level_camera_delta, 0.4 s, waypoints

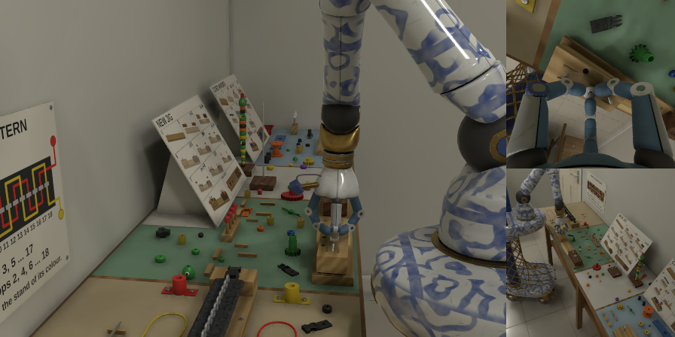R 159 432 1018, -2 100 2, 11 -2 99, 16, tips 0 -16 132, 13 7 132, -14 8 132. Base. Camera 503, 0 27 96, 100 1 0

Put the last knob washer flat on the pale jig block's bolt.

R500504500500500500485t500502498i495497497m505498497 B500500500
